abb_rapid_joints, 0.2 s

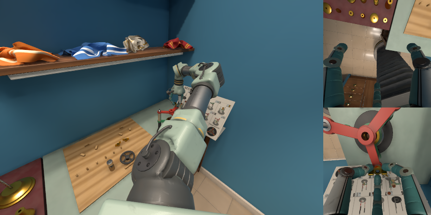R joints 57 124 -84 63 -92 95 163, -5 -796 226, 0 0 -100, 28 -96 0, 25, tips 0 -19 146, 19 10 146, -17 11 146. L joints 111 9 -89 90 -108 116 -47, 451 -29 325, 0 0 -100, 0 -100 0, 142, tips 0 82 147, 71 -41 147, -71 -41 147. Torso joints 378. Base. Head -84 32. Camera 33 -93 634, 9 -84 -53, -99 -10 0
T_ROB_R: MoveAbsJ [56.5,124.2,-84.3,63.0,-91.6,94.6,162.6], vmax, fine, tool0;
T_ROB_R: g_MoveTo 24.7;
T_ROB_R: Set_thumb [0.0,-18.9,145.7];
T_ROB_R: Set_index [18.7,10.4,146.1];
T_ROB_R: Set_middle [-17.5,11.3,146.2];
T_ROB_L: MoveAbsJ [110.6,9.0,-88.8,89.9,-108.1,115.6,-46.6], vmax, fine, tool0;
T_ROB_L: g_MoveTo 142.1;
T_ROB_L: Set_thumb [0.0,82.0,146.6];
T_ROB_L: Set_index [71.1,-41.0,146.5];
T_ROB_L: Set_middle [-71.1,-41.0,146.5];
Set_torso [377.9];
Set_base [0.0,0.0,0.0];
Set_head [-84.0,32.1];

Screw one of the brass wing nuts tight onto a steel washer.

T_ROB_R: MoveAbsJ [52.9,125.0,-80.9,61.7,-91.0,97.4,157.6], vmax, fine, tool0;
T_ROB_R: g_MoveTo 25.1;
T_ROB_R: Set_thumb [0.0,-19.2,145.7];
T_ROB_R: Set_index [18.1,10.1,146.1];
T_ROB_R: Set_middle [-18.2,11.5,146.4];
Set_base [0.1,0.0,0.0];
